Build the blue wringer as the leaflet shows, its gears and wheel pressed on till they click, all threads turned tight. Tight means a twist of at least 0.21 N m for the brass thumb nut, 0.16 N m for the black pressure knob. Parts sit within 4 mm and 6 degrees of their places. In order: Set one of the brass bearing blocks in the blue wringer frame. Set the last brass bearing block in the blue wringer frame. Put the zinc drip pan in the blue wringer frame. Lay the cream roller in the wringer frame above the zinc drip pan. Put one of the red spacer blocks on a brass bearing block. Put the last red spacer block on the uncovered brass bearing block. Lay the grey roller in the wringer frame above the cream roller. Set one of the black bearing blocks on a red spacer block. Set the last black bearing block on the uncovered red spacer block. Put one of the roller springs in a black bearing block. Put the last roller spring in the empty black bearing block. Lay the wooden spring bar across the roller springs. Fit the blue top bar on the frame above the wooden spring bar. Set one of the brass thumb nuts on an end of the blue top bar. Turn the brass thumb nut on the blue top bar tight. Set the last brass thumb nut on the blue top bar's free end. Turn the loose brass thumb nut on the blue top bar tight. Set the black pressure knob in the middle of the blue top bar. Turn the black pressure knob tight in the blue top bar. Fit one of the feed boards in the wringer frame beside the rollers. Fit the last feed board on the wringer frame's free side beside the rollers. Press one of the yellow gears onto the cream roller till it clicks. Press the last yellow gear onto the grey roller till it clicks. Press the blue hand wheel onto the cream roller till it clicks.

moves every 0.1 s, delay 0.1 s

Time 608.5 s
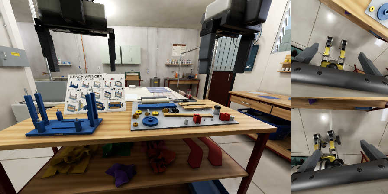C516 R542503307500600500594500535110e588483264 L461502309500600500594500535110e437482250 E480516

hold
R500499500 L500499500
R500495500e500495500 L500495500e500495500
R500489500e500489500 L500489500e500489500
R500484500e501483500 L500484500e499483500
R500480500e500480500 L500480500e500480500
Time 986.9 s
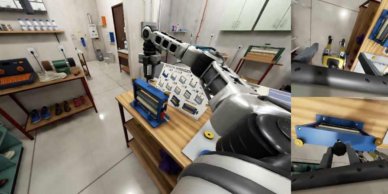C534 R502559383500600500586500448036e552527336 L435495293500600500577500564110e436472229 E460534

R498506500
hold
hold
hold
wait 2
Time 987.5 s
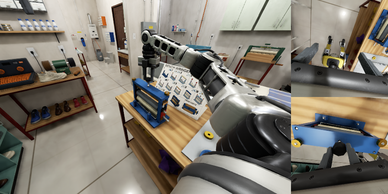C534 R501562383500600499586500449036e552528336 L435495293500600500577500564110e436472229 E460534

R501499499
hold
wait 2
R500501500
R500503500
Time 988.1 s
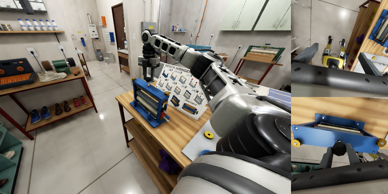C534 R501562383500600499586500449036e552528336 L435495293500600500577500564110e436472229 E460534

R500505501
R500506501
R500506500
R500506500
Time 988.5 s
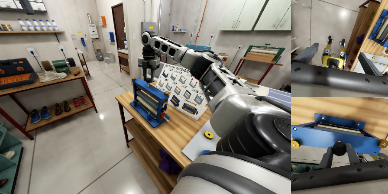C534 R501564383500600499586500449036e552529336 L435495293500600500577500564110e436472229 E460534

R500506500
R500506500
R500505500
R500505500
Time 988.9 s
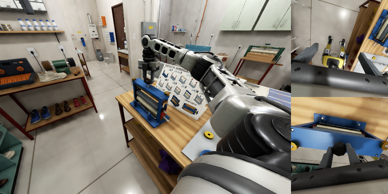C534 R501567383500600499586500449036e553530336 L435495293500600500577500564110e436472229 E460534

R500505500501500500500
R500506500
R500506500
R500507501
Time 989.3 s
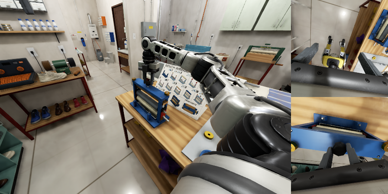C534 R501568383500600500586500449036e554531336 L435495293500600500577500564110e436472229 E460534

R500500500
hold
hold
hold
